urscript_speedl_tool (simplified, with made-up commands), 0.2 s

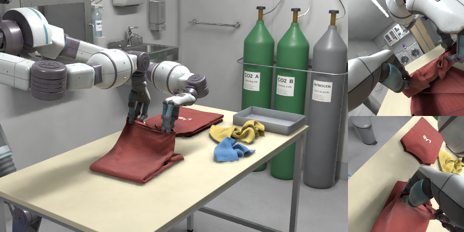R -169 622 1976, -25 88 -41, 47 48 74, 0, tips 21 45 154, 30 67 155, 6 65 154. L -29 624 1879, -27 86 -43, 47 51 72, 0, tips 21 -41 154, 30 -62 155, 6 -63 156. Base. Camera 764, 0 29 96, 100 0 0

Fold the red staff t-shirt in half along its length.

right: speedl(in_tool([0.005, 0.086, 0.062, 0.20, 0.01, -0.01]), a=5)
right: rq_move(255)
right: set_thumb([0.000, 0.000, 0.000])
right: set_index([0.000, 0.000, 0.000])
right: set_middle([0.000, 0.000, 0.000])
left: speedl(in_tool([-0.002, 0.086, 0.059, 0.20, -0.02, -0.01]), a=5)
left: rq_move(255)
left: set_thumb([0.000, 0.000, 0.000])
left: set_index([0.000, 0.000, 0.000])
left: set_middle([0.000, 0.000, 0.000])
set_base([0.000, 0.000, 0.00])
